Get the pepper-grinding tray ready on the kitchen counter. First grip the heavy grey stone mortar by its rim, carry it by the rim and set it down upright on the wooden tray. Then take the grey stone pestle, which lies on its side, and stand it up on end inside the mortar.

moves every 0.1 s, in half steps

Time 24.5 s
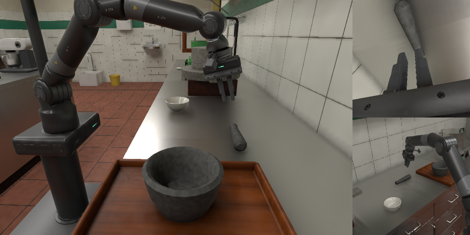C522 R540547413527596502406526521010e429476442

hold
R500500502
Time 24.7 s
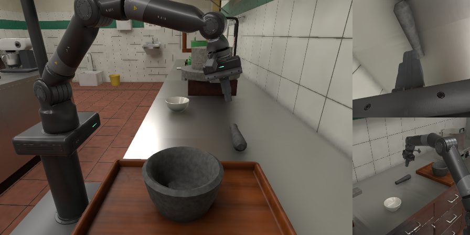C522 R540547413527596502406526520000e429476442

hold
R500500500500500500540
R504506508494500502540
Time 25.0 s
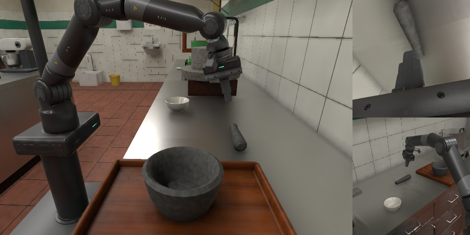C522 R540547413527596502406526520000e429476442

R509514518486500505540
R519528537474502511540
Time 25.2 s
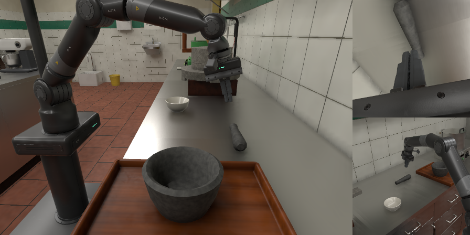C522 R540548414526596499405526520001e431477445

R524536545465502513540
R528542555459502514540
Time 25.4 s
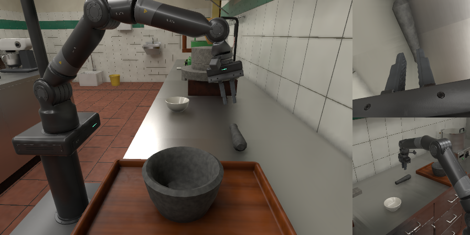C522 R542551418522597489404524518019e435479451

R526542553457504516540
R528542557459504516500
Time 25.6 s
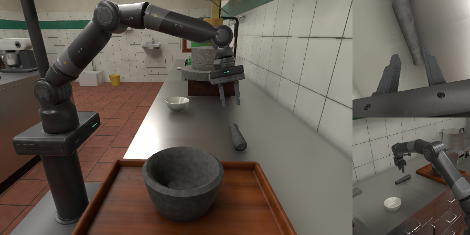C522 R546557425515595471403520515042e440483460

R526538553461502514500
R520530543467502513500
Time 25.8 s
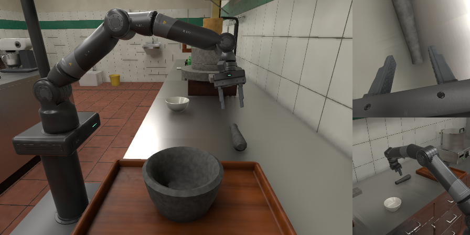C522 R549561430510590458402516513060e445488468

R515522531476500509500
R507512514486500503500
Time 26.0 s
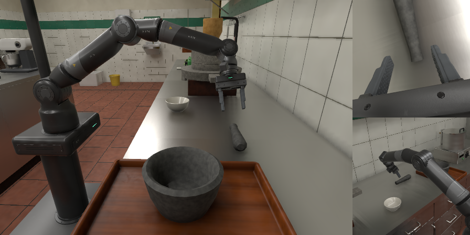C522 R550564433506587450402514512064e449493473

hold
hold
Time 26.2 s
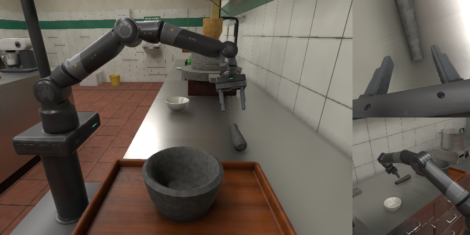C522 R551564434506585448402514512064e449494474

hold
R501510484502500506500
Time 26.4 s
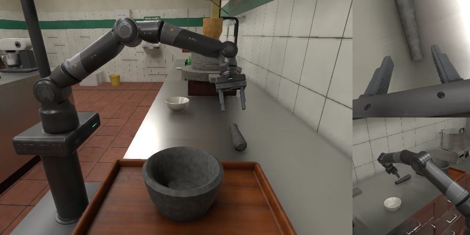C522 R550564434506585448402514512064e449494474

R501520466504500512500
R502534450505500516500
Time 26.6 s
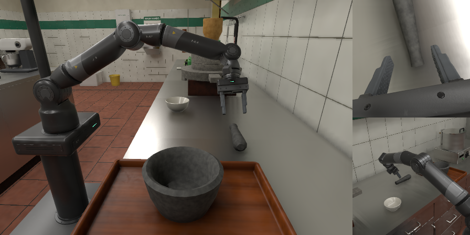C522 R551567430501586449401509512064e451497472

R500540444505500516500
R498550444504500512500
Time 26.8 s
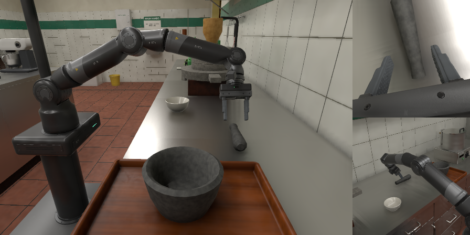C522 R551572424496587451401502512064e454503467

R498554452502500508500
R497550464
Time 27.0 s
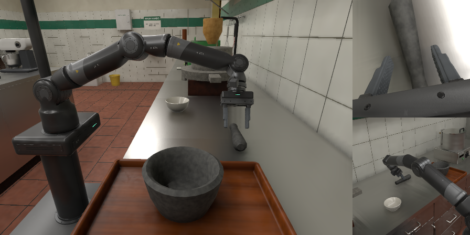C522 R551576420495587451401500512064e456507464

R497544472
R497534480
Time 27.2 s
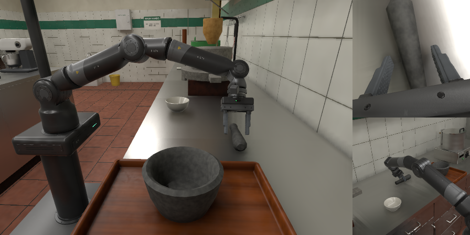C522 R550582416494587451401500512064e457509463

R499526486
R498512492
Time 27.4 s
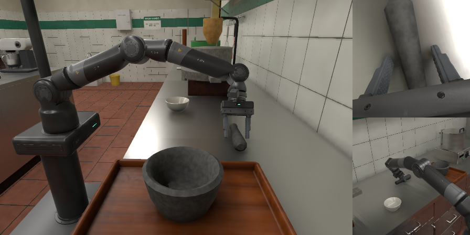C522 R550584415494587451401500512064e457510462

hold
hold
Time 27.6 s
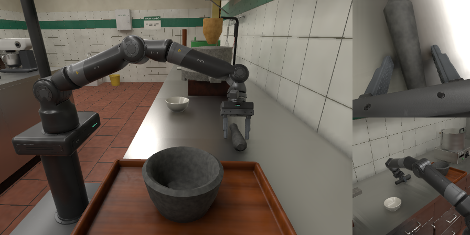C522 R550584415494587451401500512064e457510462

R500500500500500500460
R500500500500500500460
R500500500500500500460
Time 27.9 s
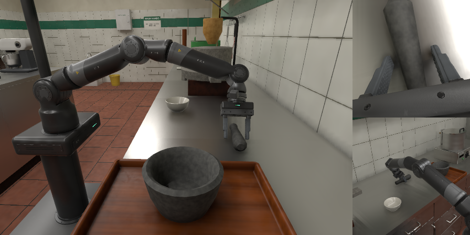C522 R550584415494587451401500512060e457510462

hold
R500500500500500500460
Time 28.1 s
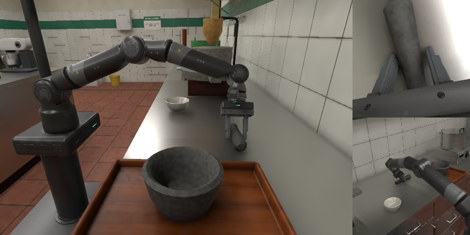C522 R550584415494587451401500512042e457510462

R500500500500500500460
R500500500500500500462
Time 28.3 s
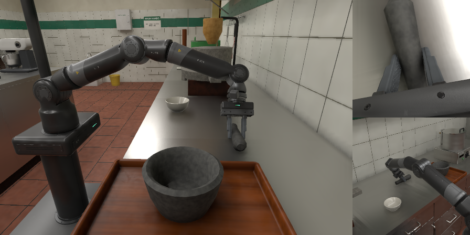C522 R550584415494587451401500512036e457510462

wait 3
R500476500
R498450498502500498500
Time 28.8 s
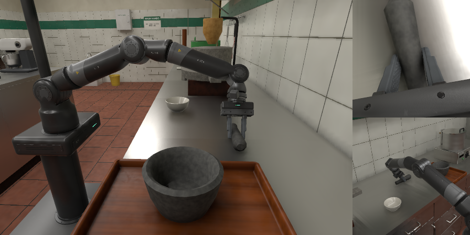C522 R550584415494587452401500512036e457510462

R491420486508504494500
R479408471514508491500
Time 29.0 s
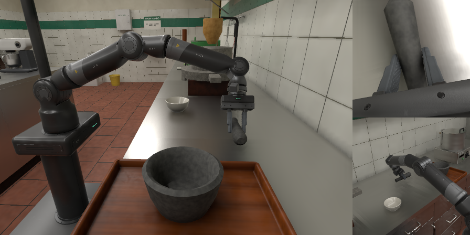C522 R549576414495589454401501513036e455506461

R468410453525514483500
R458420442531518477500
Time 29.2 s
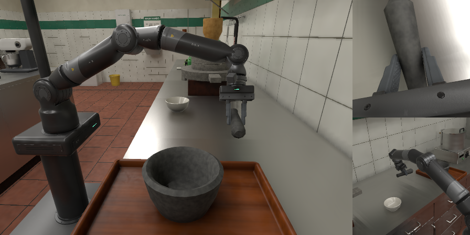C522 R546567410498592461402506518036e451498456

R453430432535522475500
R453432434537522473500e431434421
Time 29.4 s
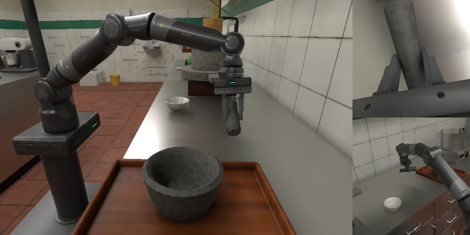C522 R543561405503595470403510524036e444490449

R453432432539522474500
R453432430539522474500
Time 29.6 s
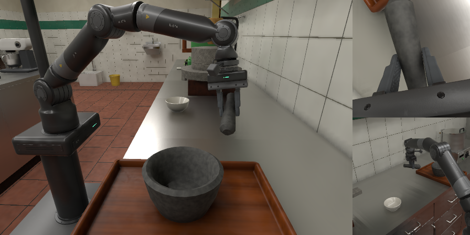C522 R537553396512598486408516536036e436484441

R455438430537522473500
R453444428537522471500
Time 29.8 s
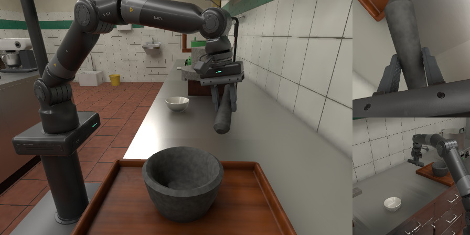C522 R532547389521598499413519545036e430481434

R453450428539522472500
R453458428539522474500
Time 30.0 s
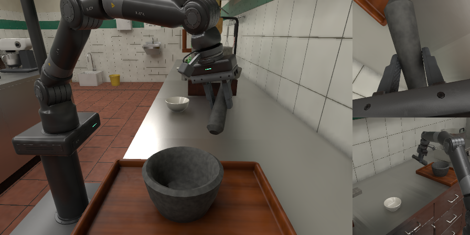C522 R527542381531594510419521555036e423478427

R455464430537520473500
R455470428537520473500
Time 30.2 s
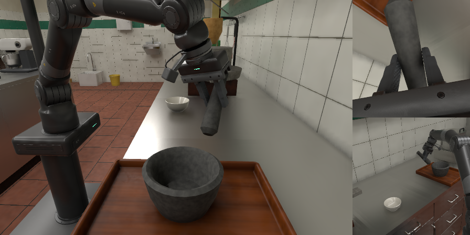C522 R522538374541589520426520564036e417477421

R453474426539522474500
R453480426539522474500
